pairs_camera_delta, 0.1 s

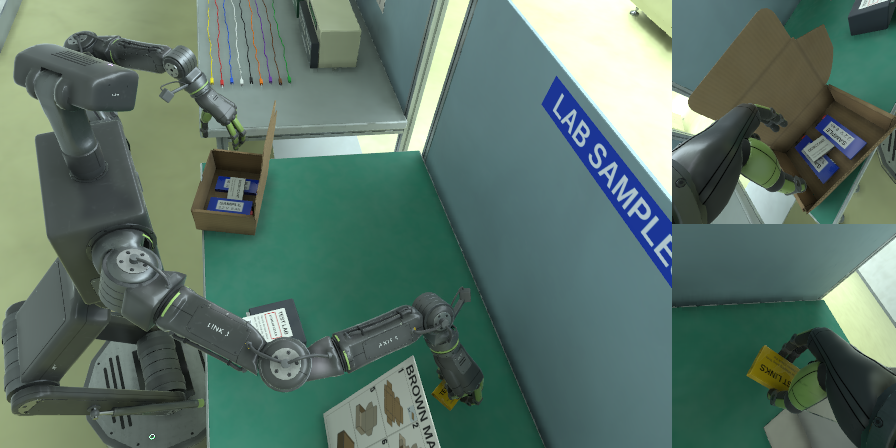R 253 345 1053, -9 64 77, 73 56 -38, 46, tips 15 17 124, 23 78 125, 6 78 125, -11 43 56, -22 42 51. L -314 -233 1347, -10 63 77, -94 -32 14, 81, tips 15 1 125, 24 -95 126, 6 -95 125, -10 -41 66, -21 -39 59. Base. Camera 1117, 10 -63 -77

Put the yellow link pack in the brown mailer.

R: position x=+0 y=-8 z=-10 rotation rx=+0.3 ry=-1.9 rz=-2.3 grip=-15 thumb thumb_x=+0 thumb_y=+12 thumb_z=-2 index index_x=+0 index_y=-6 index_z=-1 middle middle_x=+0 middle_y=-8 middle_z=-2 ring ring_x=+0 ring_y=+0 ring_z=+0 little little_x=+1 little_y=+0 little_z=+0 | L: position x=-1 y=+0 z=-1 rotation rx=+0.0 ry=+0.1 rz=-0.1 thumb thumb_x=+0 thumb_y=-1 thumb_z=+0 index index_x=+0 index_y=+0 index_z=+0 ring ring_x=+0 ring_y=+0 ring_z=+0 little little_x=+0 little_y=+0 little_z=+0 | base forward=+0 left=+0 turn_left=+0.0
